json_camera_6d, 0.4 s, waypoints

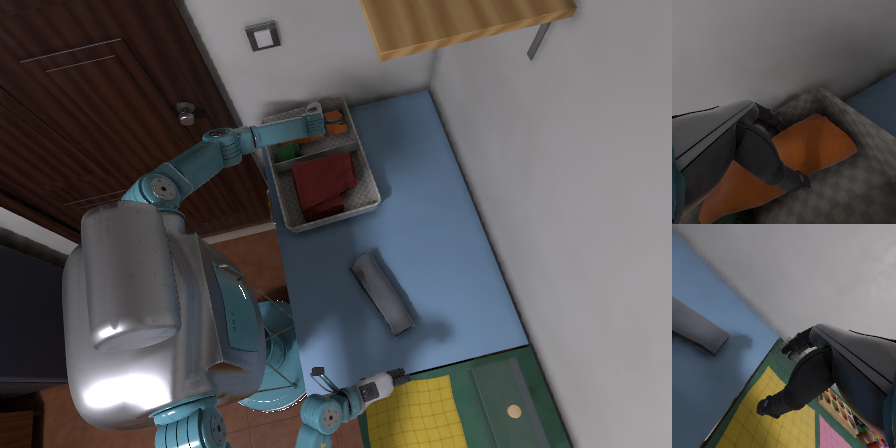R 121 390 1001, 33 27 91, 89 -41 -20, 80, tips 15 -1 124, 21 94 126, 4 94 125. L -48 -358 1435, 22 22 95, 33 90 -28, 78, tips 15 0 124, 21 -94 125, 4 -93 125. Base. Camera 2044, -7 -37 -93
{"right": {"position": [0.121, 0.390, 1.001], "rotation": [-0.317, -0.873, 0.371, 0.890, -0.409, -0.200], "gripper": 0.080, "thumb": [0.015, -0.001, 0.124], "index": [0.021, 0.094, 0.126], "middle": [0.004, 0.094, 0.125]}, "left": {"position": [-0.048, -0.358, 1.435], "rotation": [0.919, -0.373, -0.129, 0.326, 0.901, -0.285], "gripper": 0.078, "thumb": [0.015, 0.000, 0.124], "index": [0.021, -0.094, 0.125], "middle": [0.004, -0.093, 0.125]}, "base": [0.000, 0.000, 0.000]}

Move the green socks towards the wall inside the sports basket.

{"right": {"position": [0.121, 0.390, 1.001], "rotation": [-0.317, -0.873, 0.371, 0.891, -0.409, -0.200], "gripper": 0.081, "thumb": [0.015, -0.001, 0.124], "index": [0.021, 0.094, 0.126], "middle": [0.004, 0.094, 0.125]}, "left": {"position": [-0.053, -0.365, 1.371], "rotation": [0.936, -0.329, -0.126, 0.273, 0.903, -0.332], "gripper": 0.080, "thumb": [0.015, 0.001, 0.124], "index": [0.021, -0.094, 0.125], "middle": [0.004, -0.094, 0.125]}, "base": [0.000, 0.000, 0.000]}
